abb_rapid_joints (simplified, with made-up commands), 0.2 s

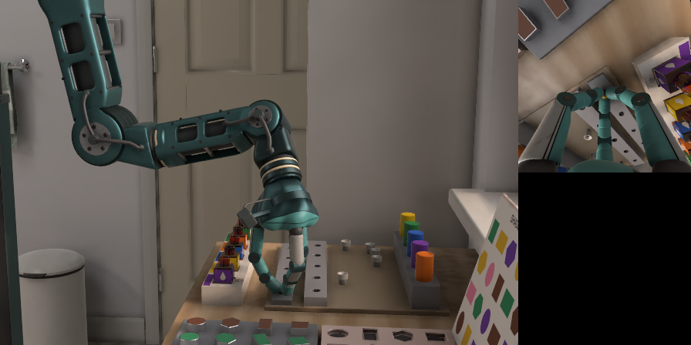R joints 8 4 98 -32 -79 -125, 431 -110 32, 0 0 -100, -45 90 0, 5, tips 0 -11 152, 10 6 152, -10 6 153. Torso joints 704. Base. Camera 471 -1232 422, -7 98 -19, 100 7 0
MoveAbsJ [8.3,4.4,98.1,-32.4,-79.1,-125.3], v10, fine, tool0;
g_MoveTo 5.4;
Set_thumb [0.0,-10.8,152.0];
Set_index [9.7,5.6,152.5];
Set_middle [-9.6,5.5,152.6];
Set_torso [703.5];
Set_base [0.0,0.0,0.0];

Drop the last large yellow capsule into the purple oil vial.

MoveAbsJ [8.4,4.4,99.0,-32.3,-79.9,-125.9], v20, fine, tool0;
g_MoveTo 0.0;
Set_thumb [0.0,-7.3,150.6];
Set_index [3.2,1.9,149.1];
Set_middle [-3.3,1.9,149.1];
Set_base [-0.2,0.0,0.0];
